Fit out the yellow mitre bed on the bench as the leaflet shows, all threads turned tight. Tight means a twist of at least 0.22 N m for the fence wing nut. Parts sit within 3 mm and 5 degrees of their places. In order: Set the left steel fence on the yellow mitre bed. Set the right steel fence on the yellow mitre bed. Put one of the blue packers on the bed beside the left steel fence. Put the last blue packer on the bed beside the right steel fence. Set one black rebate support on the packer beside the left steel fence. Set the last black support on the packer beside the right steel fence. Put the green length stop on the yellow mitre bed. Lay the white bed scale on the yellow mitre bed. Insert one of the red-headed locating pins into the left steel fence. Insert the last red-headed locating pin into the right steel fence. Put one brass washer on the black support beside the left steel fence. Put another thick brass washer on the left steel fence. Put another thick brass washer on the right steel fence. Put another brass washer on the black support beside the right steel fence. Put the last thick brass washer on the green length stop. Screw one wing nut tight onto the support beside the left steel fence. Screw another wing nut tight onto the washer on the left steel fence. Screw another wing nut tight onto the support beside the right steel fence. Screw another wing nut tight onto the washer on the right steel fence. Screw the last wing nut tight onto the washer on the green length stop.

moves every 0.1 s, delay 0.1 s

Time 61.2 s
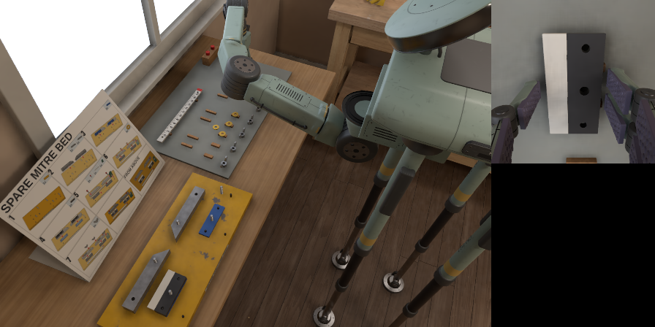C552 R495740562500600500590500457065e498679471

hold
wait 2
R500500500500500499460
R500500500500500499460
R500500500500500500460
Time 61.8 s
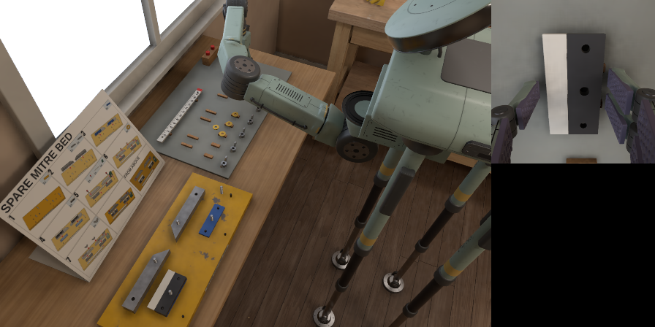C552 R495740562500600500590500457062e497679471

R500500500500500500460
R500500500500500500460
R500500500500500500490
R500500500500500500490
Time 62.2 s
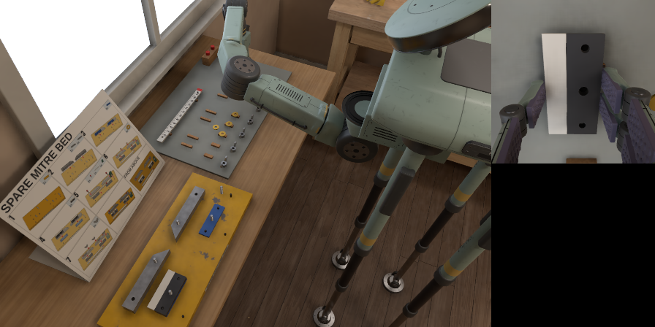C552 R495740562500600500590500457052e497679471

R500500500500500500490
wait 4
R500489500
R500478498
R498470485
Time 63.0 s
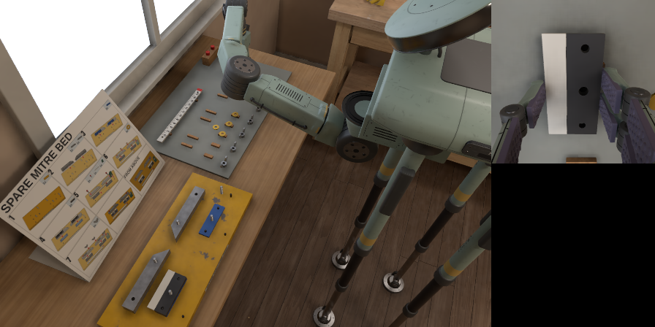C552 R495739562500600500590500457051e498678471

R496470470
R495479457
R495490449
R494497446499499500500
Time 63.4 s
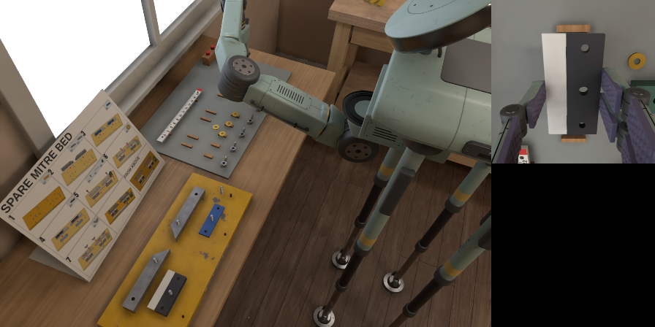C552 R493727550500600501590500457051e496671460

R494499445
R494501445
R494501445
R494500446
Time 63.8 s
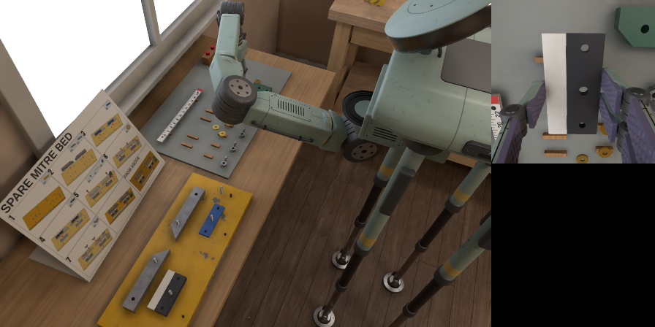C552 R490727526499600500591501458051e494669436

R494500445
R494500444
R494500444499499499500
R494500445
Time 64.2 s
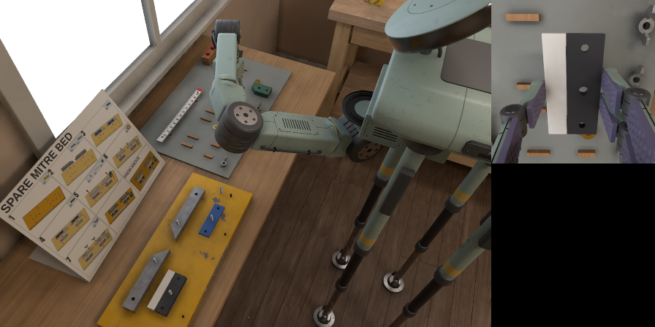C552 R488727502499600500591501458051e497669412

R493500446
R493500446500500500500
R494500446
R494500444
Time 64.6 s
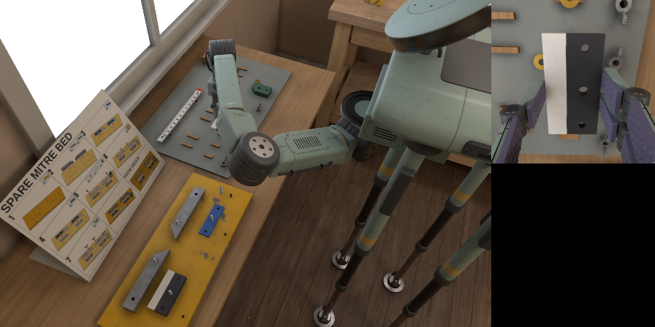C552 R485726479500600501591501459051e506671391

R494500446499499500500
R494500445
R494500445
R494500447
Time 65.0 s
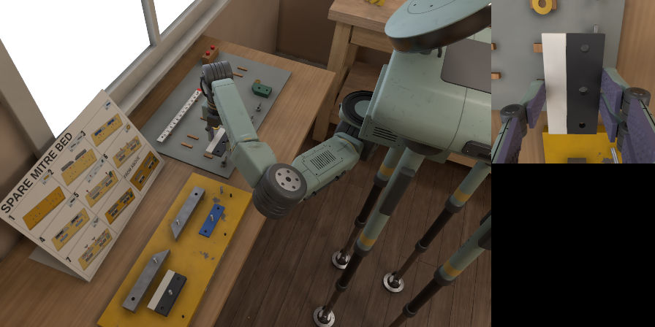C552 R482727454499600500591501460051e520676373

R493500446
R493500446
R494500445
R494499446499499500500e531503484
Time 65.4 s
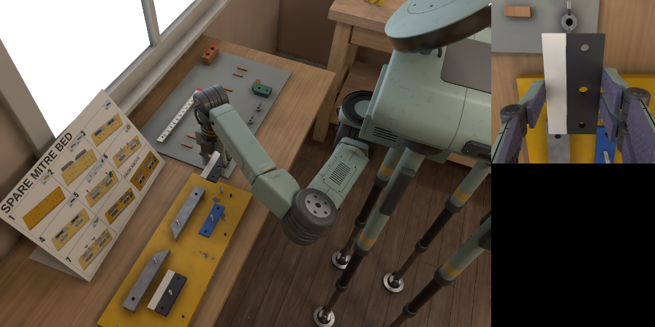C552 R479727431500600500591501459051e535681360

R494500447e533490488
R494501450e529490491
R495503455e523499492
R496507468
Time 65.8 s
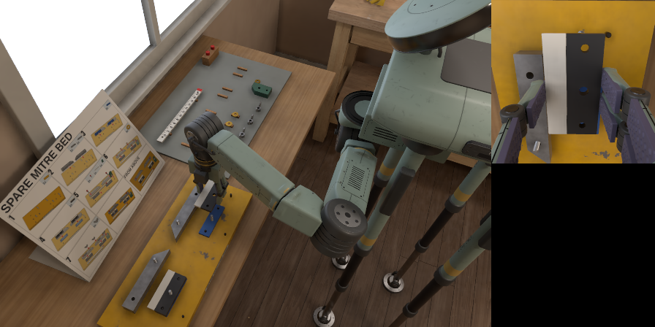C552 R477727407500600500592500460051e549680354

R498510481
R499506491
hold
hold
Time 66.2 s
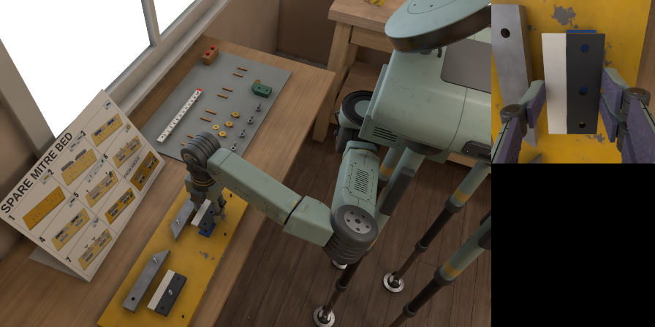C552 R476730397500600500592500460051e553682352

R500500501
hold
hold
R500504500
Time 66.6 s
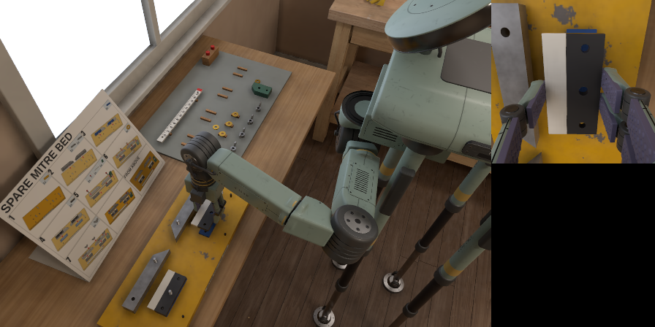C552 R476730397500600500592500460051e553682352

R499509501501499500500
R499512501
R500512500
R500512500
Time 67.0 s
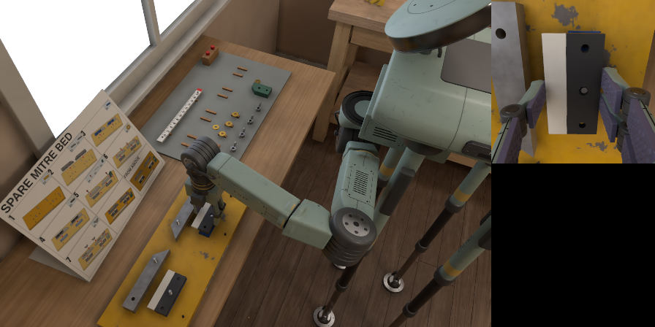C552 R475734397500600500592500461051e553684352

R500512500
R500507500
hold
hold
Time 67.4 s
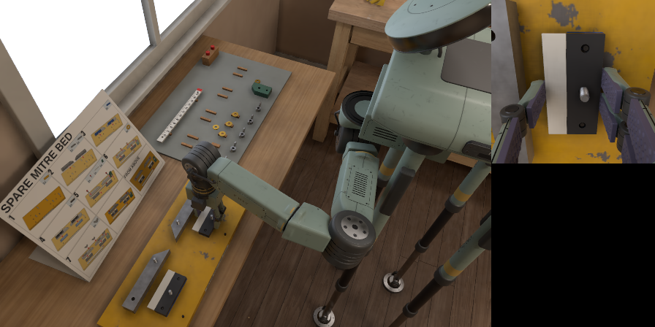C552 R475738397500600500592500461051e553686352

R500501500500500500510
R500501500500500500508
hold
hold
hold
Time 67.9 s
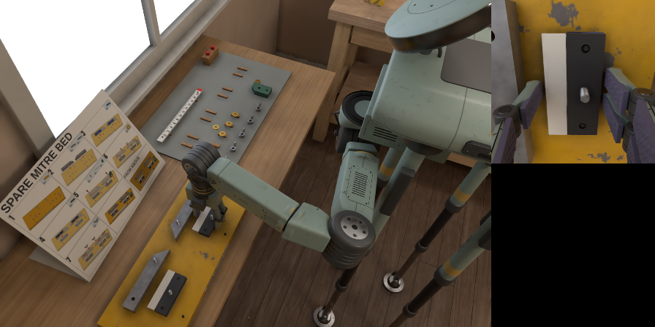C552 R475738397500600500592500461060e553686352

hold
R500489501
R501478504
R505473517500498500500
R510474532500494500500
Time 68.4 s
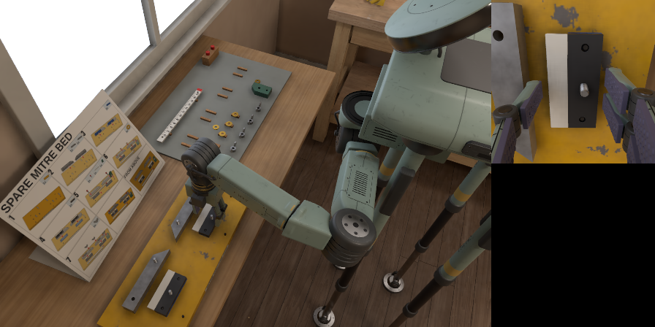C552 R475734398500600500592501461060e553684352

R514483544500490500500
R516492550500487500500
R516498551500485500500
R516500552501483500500
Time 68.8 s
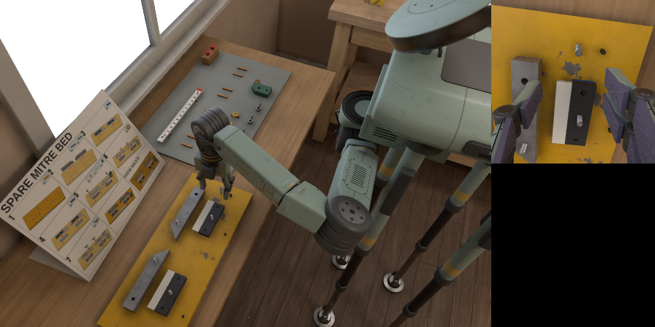C552 R481726415499600500597501474060e548676356

R516501554501481499500
R516500553501481499500e472487519
R516500553501481500500e468494520
R516500552501480500500e464500523
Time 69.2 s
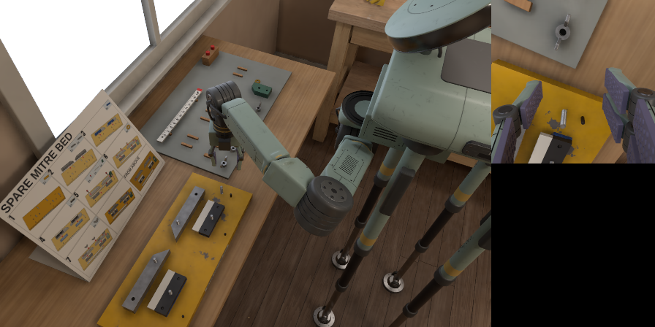C552 R488726439500600500600500501060e538669363

R517501553501479500500e461500529
R517501553501478500500e461501532
R516500553501478500500e460503536
R516500552501479499500e460506540
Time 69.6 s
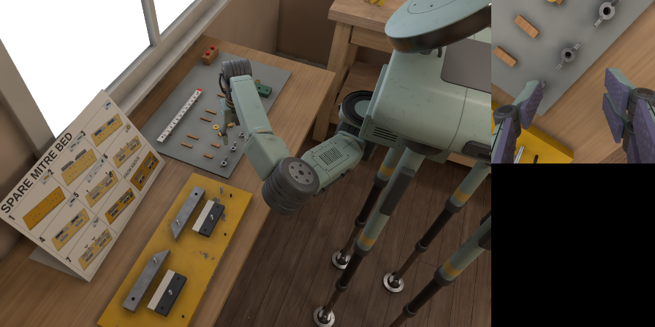C552 R496726462499600500595501532060e521668375

R516500553501479499500e464501545
R515500552500480500500e467502547
R516500552500480500500e471500550
R516500553501480500500e473504553
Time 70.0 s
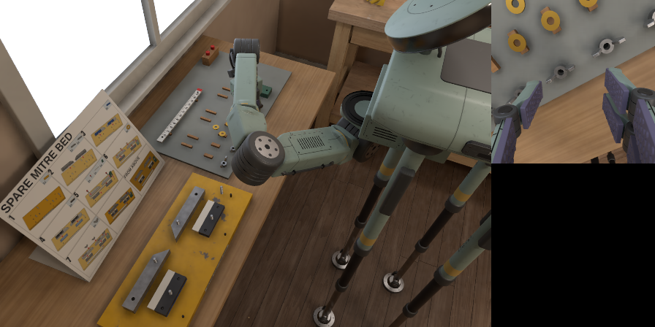C552 R503726484500600499580500559060e505669395

R516500553501481500500e479501553
R516500552501482500500e483503554
R516500552501483501500e486506556
R516502551501485500500e492502555
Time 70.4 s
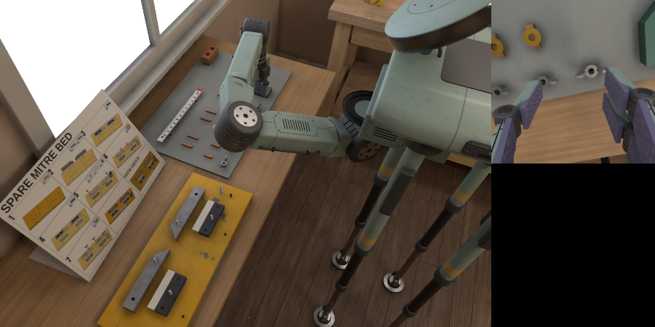C552 R510726508500600499560500580060e495669419

R515506548500488500500e497498550
R512511541501491500500
R508516526501495500500
R504517512
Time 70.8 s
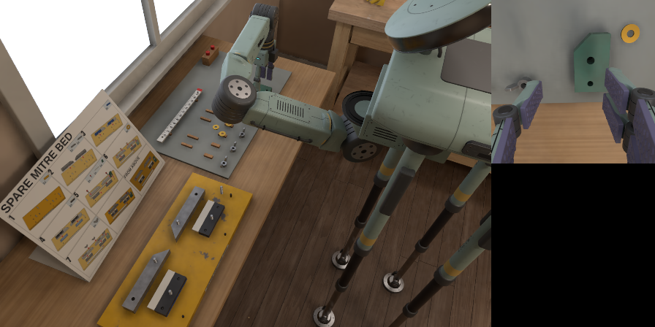C552 R517728529500600499544501590060e493670442

R500510503
R499503501
hold
hold
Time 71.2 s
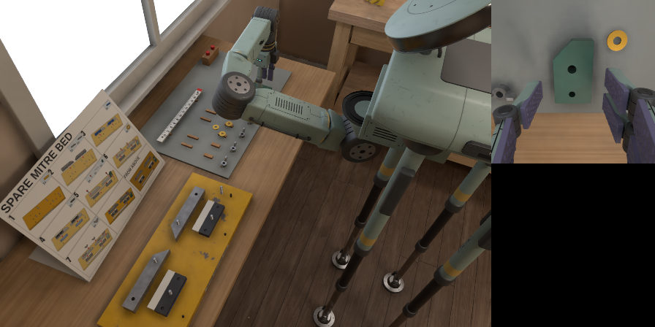C552 R518733532500600500543500590060e493671445

R500508499500500500496
R500516499
R500517499
R500514500
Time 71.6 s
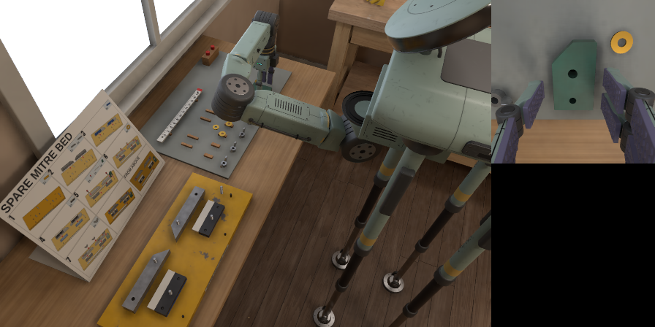C552 R518738532500600500543500590056e493673445

R500508500
hold
hold
R500500500500499501460
R500500500500499501460
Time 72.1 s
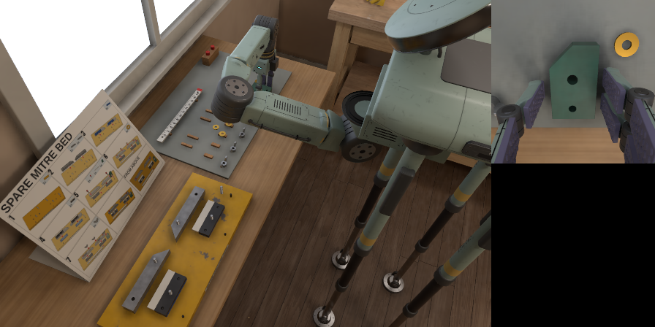C552 R518740532500600500543500590056e492675445

R500500500500500500460
R500499500501500500460
R500499500500500500460
R500500500500500500490
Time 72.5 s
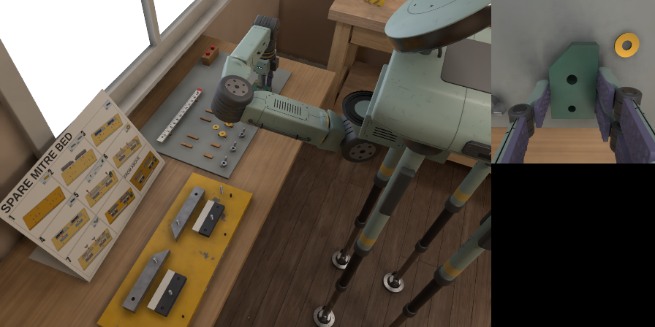C552 R518740532500600500542500591042e492674445

R500500500500500500490
R500500500500500500490
hold
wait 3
R500489500
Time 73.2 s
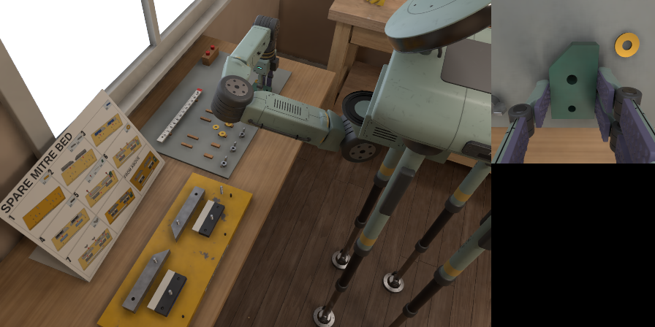C552 R518740532500600500542500591042e492674445

R499476499
R497466490
R495462480
R491472465
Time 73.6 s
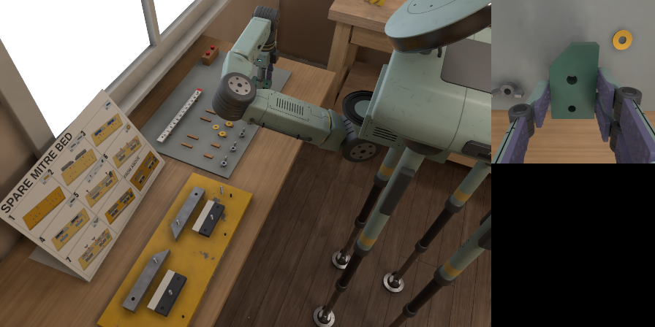C552 R517729529500600500542500591042e493670443

R487486453
R486495446e504506444
R486499446
R485500445
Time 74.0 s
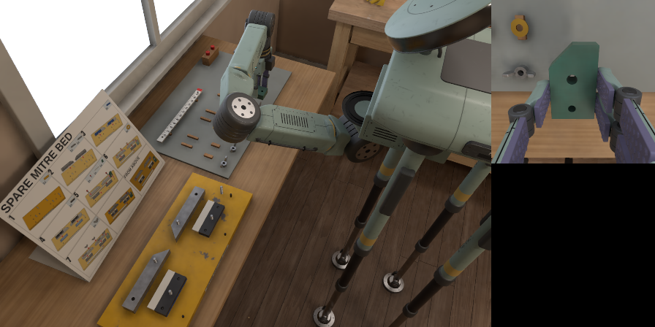C552 R512723508499600501542500591042e495668423

R485500445
R486500446499499499500
R486500446
R486500446e525517450
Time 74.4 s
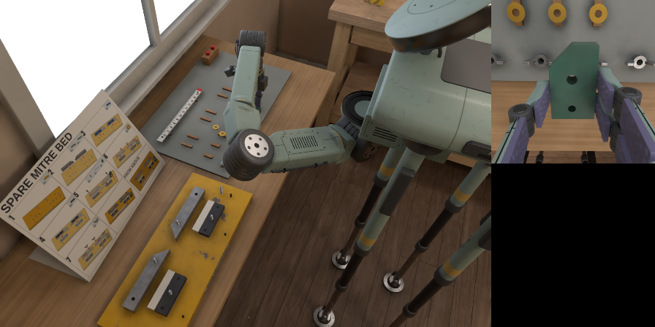C552 R505723485500600500541500591042e502673398

R486500445
R486500446500499500500e537507455
R485500447e543498458
R485500446e543500463
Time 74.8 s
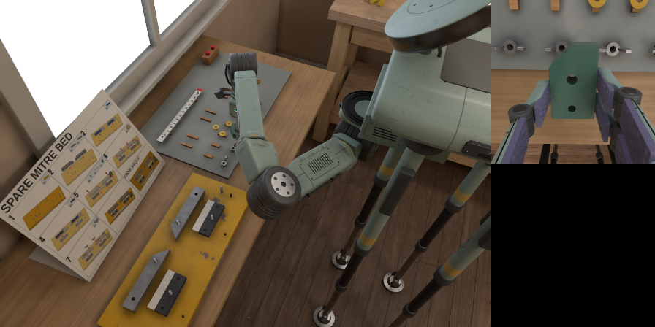C552 R499723461500600501540499591042e516679376

R485500446e544496469
R486500446499499500500e542499473
R486500447e538502478
R486502449e538496482
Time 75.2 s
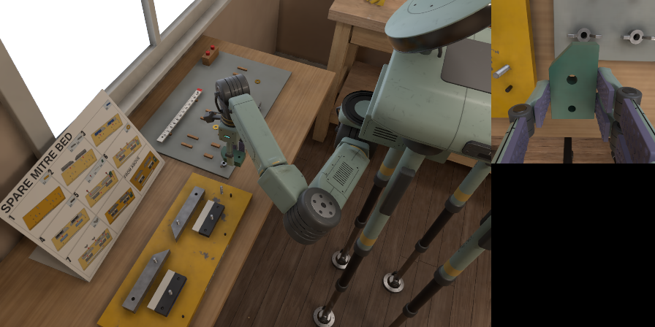C552 R492723437500600501540499592042e535678361

R488503455e532496487
R491506468e520503491
R494509480
R497506491
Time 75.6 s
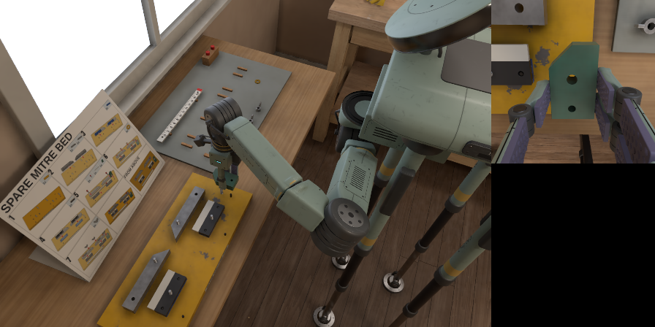C552 R488726420500600501540499592042e548679355

hold
hold
R500500501
hold
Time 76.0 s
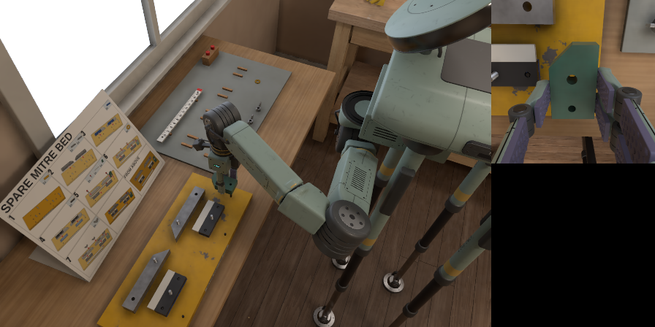C552 R487727418500600500540500592042e549680354

hold
R500504500
R500508500
R500510500
R500511500
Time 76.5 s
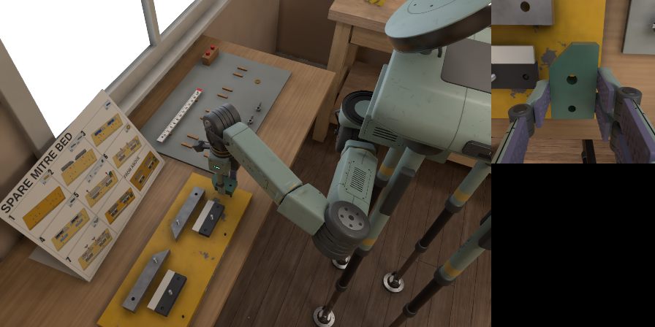C552 R487729418500600500540500592042e549681354

R500513500
R500514500
R500513500
R500512500500501501500
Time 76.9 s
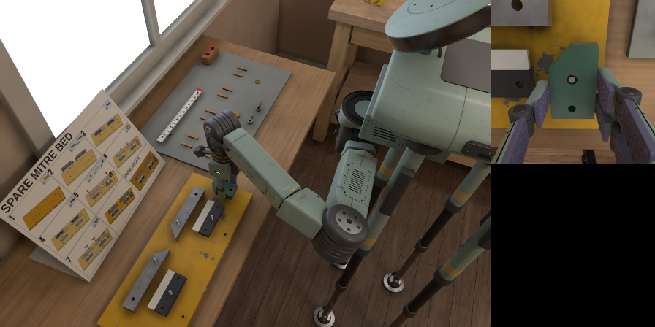C552 R487734418500600500540500592042e549683354

R500507500
R500502500500500500500
hold
hold
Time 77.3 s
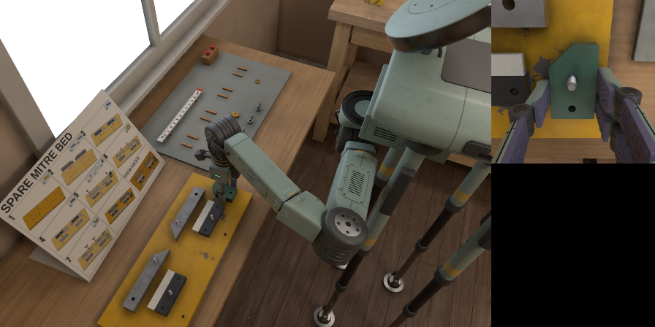C552 R487738418500600500540500592042e549685353

R500501500500500500510
R500501500500500500508
hold
hold
hold
